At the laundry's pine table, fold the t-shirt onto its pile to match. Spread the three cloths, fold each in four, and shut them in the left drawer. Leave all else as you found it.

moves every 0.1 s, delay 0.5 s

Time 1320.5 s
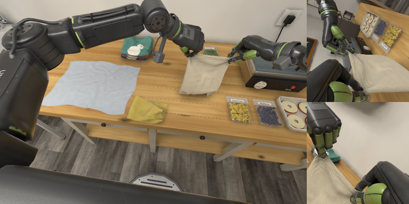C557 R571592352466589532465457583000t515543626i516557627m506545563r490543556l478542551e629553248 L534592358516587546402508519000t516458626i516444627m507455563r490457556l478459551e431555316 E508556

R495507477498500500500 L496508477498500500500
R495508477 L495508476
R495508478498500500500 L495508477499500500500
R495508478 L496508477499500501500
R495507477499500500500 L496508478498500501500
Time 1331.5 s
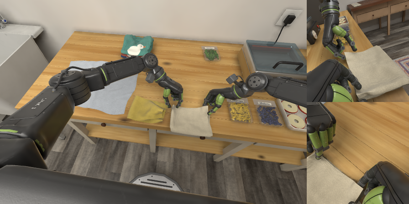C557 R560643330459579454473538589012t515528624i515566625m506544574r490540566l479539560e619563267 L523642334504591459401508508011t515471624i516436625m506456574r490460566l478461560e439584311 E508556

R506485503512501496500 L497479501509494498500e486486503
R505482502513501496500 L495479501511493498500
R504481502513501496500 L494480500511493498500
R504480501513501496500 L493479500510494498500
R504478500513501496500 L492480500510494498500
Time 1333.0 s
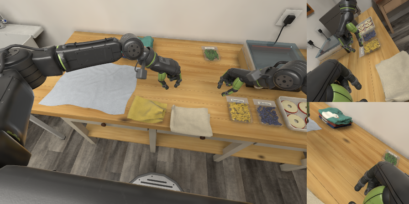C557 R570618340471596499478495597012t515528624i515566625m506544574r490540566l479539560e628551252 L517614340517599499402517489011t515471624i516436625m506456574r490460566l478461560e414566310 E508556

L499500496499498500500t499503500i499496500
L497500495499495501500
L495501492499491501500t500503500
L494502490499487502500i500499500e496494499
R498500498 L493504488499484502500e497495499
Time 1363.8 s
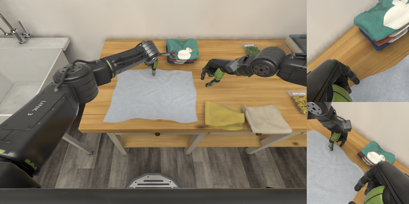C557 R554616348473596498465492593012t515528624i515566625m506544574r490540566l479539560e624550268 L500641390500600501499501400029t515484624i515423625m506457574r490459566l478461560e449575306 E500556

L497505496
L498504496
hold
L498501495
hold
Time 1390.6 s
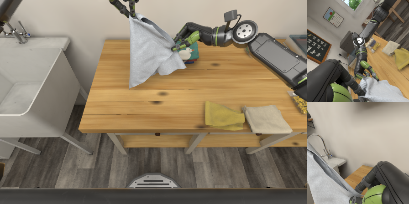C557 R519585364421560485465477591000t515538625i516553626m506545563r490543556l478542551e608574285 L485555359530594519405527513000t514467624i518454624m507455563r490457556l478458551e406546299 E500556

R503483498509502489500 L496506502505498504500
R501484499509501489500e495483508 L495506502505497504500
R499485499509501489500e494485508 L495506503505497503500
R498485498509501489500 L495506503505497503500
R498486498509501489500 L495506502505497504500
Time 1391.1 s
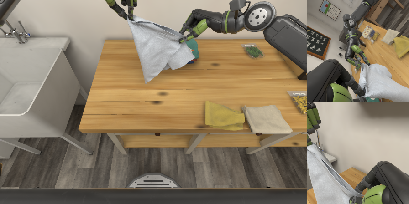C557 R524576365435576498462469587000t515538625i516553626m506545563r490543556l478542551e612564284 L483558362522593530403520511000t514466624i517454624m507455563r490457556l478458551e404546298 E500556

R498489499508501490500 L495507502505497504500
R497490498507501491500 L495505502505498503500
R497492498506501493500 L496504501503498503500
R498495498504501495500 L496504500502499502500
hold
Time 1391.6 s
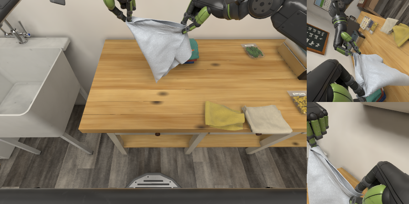C557 R525568365451586513457463583000t515538625i516553626m506545563r490543556l478542551e613555285 L480562365515591539401513507000t514466624i517454624m507455563r490457556l478458551e402546297 E500556

hold
hold
R500496498501500499500 L499502499500500499500
R500490498502500499500 L499503498500501496500
R499481497503501498500 L500505497500503492500e501513501
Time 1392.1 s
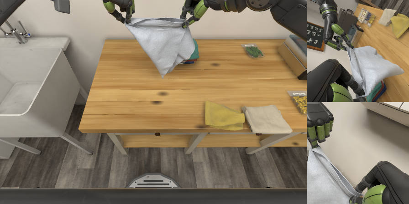C557 R524564366463590524454460579000t515538625i516553626m506545563r490543556l478542551e611551286 L479564366510589545400508506000t514466624i517453624m507455563r490457556l478458551e400546296 E500556

R498475495505502497500e492487506 L502507497500505489500e500517503
R496470494506502496500e492483506 L503509496500507487500
R495466494507502496500e490484508 L504508496500508486500
R492469493507502495500e487486510 L505511495500508485500
R489470492507503496500 L506508495500508485500
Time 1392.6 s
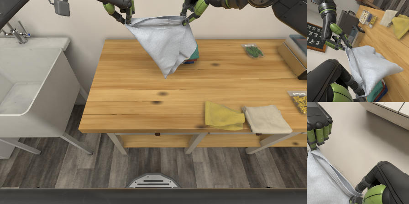C557 R524561366464590526454459579000t515538625i516553626m506545563r490543556l478542551e611550287 L479564366514588545401512507000t514466624i517453624m507455563r490457556l478458551e400548295 E500556

R486473491506502496500 L506508494500507486500
R486477491505502497500 L506506493500506488500
R489484493504501498500 L505505494500504491500
R492490495503501499500 L504503495499503494500
R496495497
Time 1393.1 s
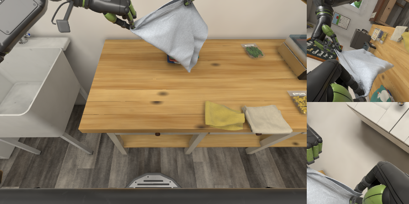C557 R522545364472588538454453575000t515538625i516553626m506545563r490543556l478542551e609542288 L483568365541581541409536520000t514466624i517453624m507455563r490457556l478458551e397558294 E500556

L501501498
R501499498500500500500
hold
hold
hold
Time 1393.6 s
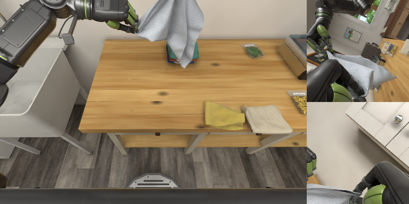C557 R516536362477586545454450573000t515538625i516553626m506545563r490543556l478542551e604535291 L487570362557573537418551527000t514466624i517453624m507455563r490457556l478458551e399568293 E500556

hold
hold
hold
hold
hold
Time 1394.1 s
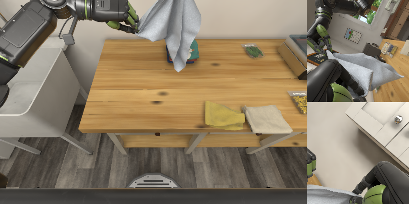C557 R516536362477586545454450573000t515538625i516553626m506545563r490543556l478542551e604535291 L487570362557573536418551527000t514466624i517453624m507455563r490457556l478458551e399568293 E500556

hold
hold
hold
hold
hold
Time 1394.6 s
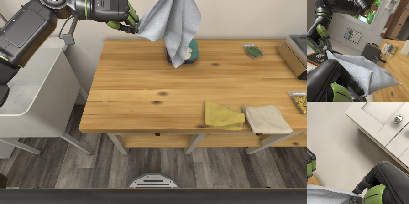C557 R516536362477586545454450573000t515538625i516553626m506545563r490543556l478542551e604535291 L487570362557573536418551527000t514466624i517453624m507455563r490457556l478458551e399568293 E500556

hold
hold
hold
hold
hold
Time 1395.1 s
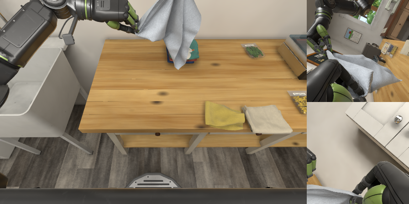C557 R516536362477586545454450573000t515538625i516553626m506545563r490543556l478542551e604535291 L487570362557573536418551527000t514466624i517453624m507455563r490457556l478458551e399568293 E500556

hold
hold
hold
hold
hold
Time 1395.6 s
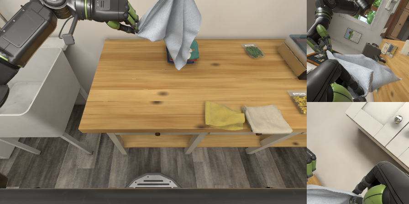C557 R516536362477586545454450573000t515538625i516553626m506545563r490543556l478542551e604535291 L487570362557573536418551527000t514466624i517453624m507455563r490457556l478458551e399568293 E500556

hold
hold
hold
hold
hold
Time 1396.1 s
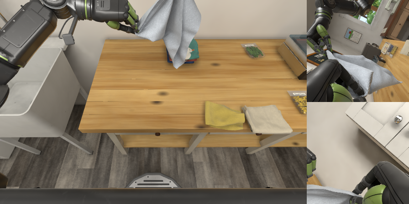C557 R516536362477586545454450573000t515538625i516553626m506545563r490543556l478542551e604535291 L487570362557573536418551527000t514466624i517453624m507455563r490457556l478458551e399568293 E500556

hold
hold
hold
hold
hold
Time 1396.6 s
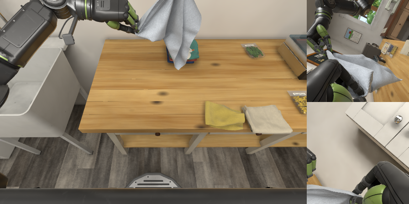C557 R516536362477586545454450573000t515538625i516553626m506545563r490543556l478542551e604535291 L487570362557573536418551527000t514466624i517453624m507455563r490457556l478458551e399568293 E500556

Lt503484495i503514494
Lt502494498i500500499m500501504r500502503l500500502
Lt501507500i498483502m500502508r500502507l501503505
Lt501512500i497473502m500500507r500502508l501502507
Lt501514501i498476500m500500504
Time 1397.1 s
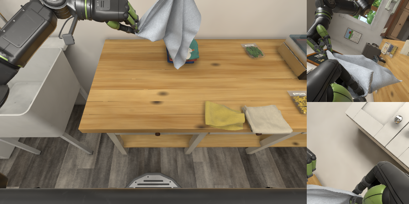C557 R516536362477586545454450573000t515538625i516553626m506545563r490543556l478542551e604535291 L487570362557573536418551527000t514466624i517453624m507455563r490457556l478458551e399568293 E500556

Lt500507500i499489499m500500502r500501503l500500503
Lt500502500i500498499m500500502r500500502l500500502
Li500501500m500500503
Lr500500501
hold
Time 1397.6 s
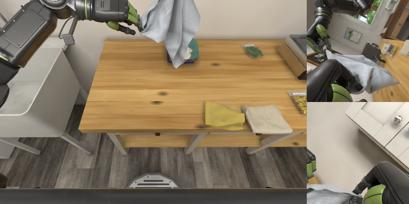C557 R516536362477586545454450573000t515538625i516553626m506545563r490543556l478542551e604535291 L487570362557573536418551527015t515474624i515433626m507456570r490459563l479461557e399568293 E500556

Li500501500
hold
hold
L500500498
hold
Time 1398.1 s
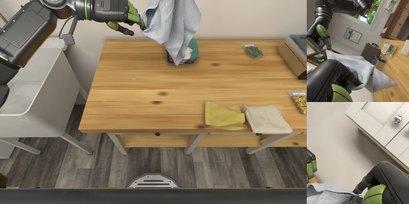C557 R516536362477586545454450573000t515538625i516553626m506545563r490543556l478542551e604535291 L487570362557573536418551527022t515478624i515427625m507457574r490460566l478461560e399568293 E500556

hold
hold
hold
L501500498
hold
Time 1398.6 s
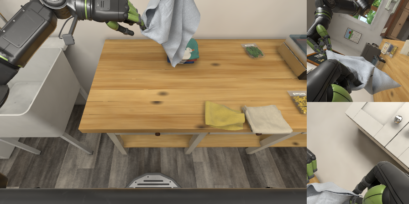C557 R516536362477586545454450573000t515538625i516553626m506545563r490543556l478542551e604535291 L487570362557573536418551527021t515478624i515428625m507457574r490460566l478461560e399568293 E500556

hold
hold
L496498497
L490497497
L481496496
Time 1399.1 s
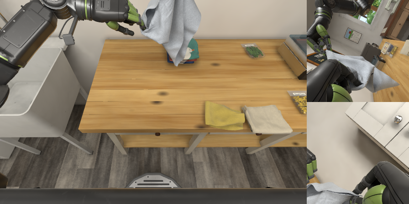C557 R516536362477586545454450573000t515538625i516553626m506545563r490543556l478542551e604535291 L487570362557573536418551527021t515478624i515428625m507457574r490460566l478461560e399568293 E500556

L476495496
L476495495
L479496495499500499500
R500500498 L488498495493498498500e501497502
L496499496487496496500e504498504
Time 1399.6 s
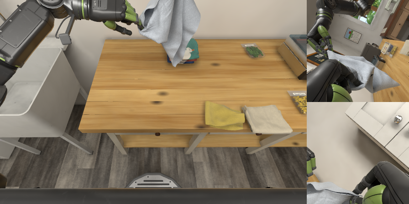C557 R516536362477586545454450573000t515538625i516553626m506545563r490543556l478542551e604535291 L484569362557573536418551527021t515478624i515428625m507457574r490460566l478461560e398568292 E500556

L500500497483495495500e506498506
L500502497482495495500
L500502496482495495500
L500503496482495495500
L499504496482495495500
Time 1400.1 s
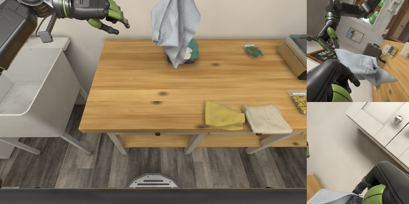C557 R516536362477586545454450573000t515538625i516553626m506545563r490543556l478542551e604535291 L474568360558574533419554521021t515478624i515428625m507457574r490460566l478461560e393568288 E500556

L499504496483495495500
L500505496483495495500
L501506496482495495500
L500507497482495495500
L500508497483495495500e504502503
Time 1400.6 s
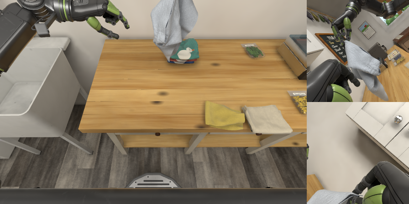C557 R516536362477586545454450573000t515538625i516553626m506545563r490543556l478542551e604535291 L474569359563576513424564494021t515478624i515428625m507457574r490460566l478461560e392567287 E500556

L500510496483495495500e505506503
L500509496483495495500e507512503
L501511496482496495500
L501512497483496495500
L501514497483495495500
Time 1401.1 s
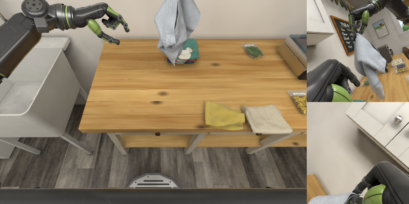C557 R516536362477586545454450573000t515538625i516553626m506545563r490543556l478542551e604535291 L474572357570571494432564465021t515478624i515428625m507457574r490460566l478461560e391570286 E500556

L501514497482495495500e508515501
L502515497482495495500
L502516497483495495500
L502518497483495495500e508515501
L502519497483495495500e509517500
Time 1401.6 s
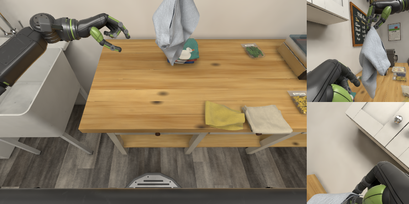C557 R516536362477586545454450573000t515538625i516553626m506545563r490543556l478542551e604535291 L474578355578559478442553438021t515478624i515428625m507457574r490460566l478461560e390574283 E500556

L503520497482495495500
L503520497482495495500
L503522497483495495500e510516500
L503523497483495495500e511517500
L503521498484495496500e510513502
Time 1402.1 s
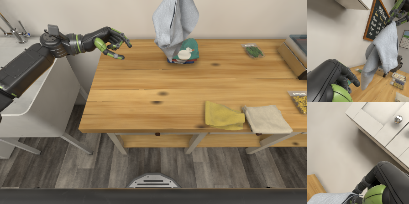C557 R516536362477586545454450573000t515538625i516553626m506545563r490543556l478542551e604535291 L476586355585544469452536420021t515478624i515428625m507457574r490460566l478461560e390580281 E500556

L503519498487496497500
L503514498491497498500
L502509498494499498500
L501504498
hold
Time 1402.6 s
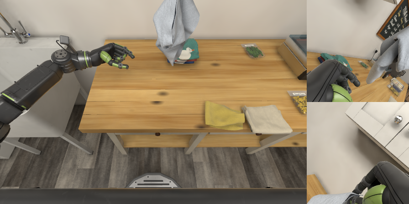C557 R516536362477586545454450573000t515538625i516553626m506545563r490543556l478542551e604535291 L477597354591525466463511408021t515478624i515428625m507457574r490460566l478461560e391588277 E500556

hold
hold
hold
L500499498500499500500
hold
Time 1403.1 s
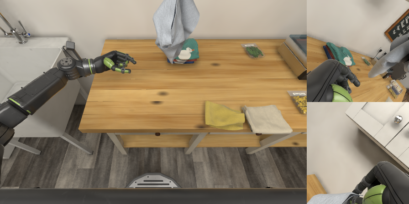C557 R516536362477586545454450573000t515538625i516553626m506545563r490543556l478542551e604535291 L478602354593517466466500406021t515478624i515428625m507457574r490460566l478461560e392591276 E500556

hold
hold
hold
hold
hold
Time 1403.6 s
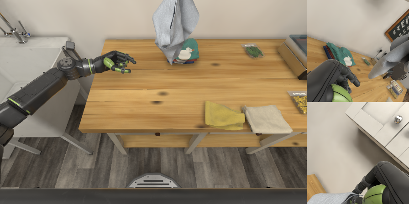C557 R516536362477586545454450573000t515538625i516553626m506545563r490543556l478542551e604535291 L478602354593517467466500406021t515478624i515428625m507457574r490460566l478461560e392591276 E500556

hold
hold
hold
hold
hold
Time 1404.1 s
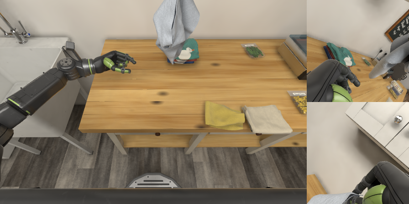C557 R516536362477586545454450573000t515538625i516553626m506545563r490543556l478542551e604535291 L478602354593517467466500406021t515478624i515428625m507457574r490460566l478461560e392591276 E500556

hold
hold
hold
hold
hold
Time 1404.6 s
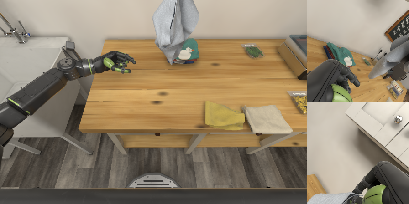C557 R516536362477586545454450573000t515538625i516553626m506545563r490543556l478542551e604535291 L478602354593517467466500406021t515478624i515428625m507457574r490460566l478461560e392591276 E500556

hold
hold
hold
hold
hold
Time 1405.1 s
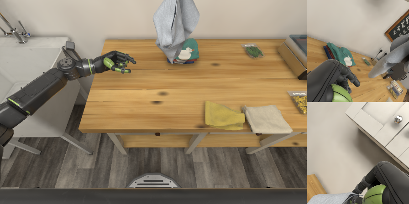C557 R516536362477586545454450573000t515538625i516553626m506545563r490543556l478542551e604535291 L478602354593517467466500406021t515478624i515428625m507457574r490460566l478461560e392591276 E500556

L503501501
L506502505500499500500
L510502509500498499500
L513503512500497498500
L517504514499496498500
L519504515499495498500
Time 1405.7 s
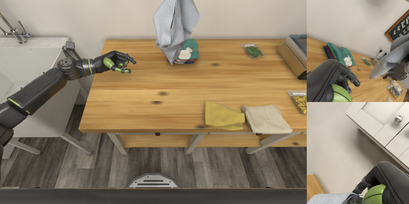C557 R516536362477586545454450573000t515538625i516553626m506545563r490543556l478542551e604535291 L478602354593517467466500406021t515478624i515428625m507457574r490460566l478461560e392591276 E500556

L520503513500495498500
L521503511500495498500
L521504508499495498500
L521503506499495498500
L521502503500495498500
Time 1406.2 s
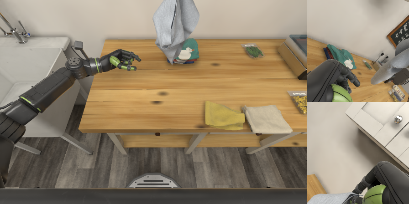C557 R516536362477586545454450573000t515538625i516553626m506545563r490543556l478542551e604535291 L484603360594515470470500405021t515478624i515428625m507457574r490460566l478461560e398593280 E500556

L521502500500496498500
L522501498499497499500
L523501497
L523500496
L522500495
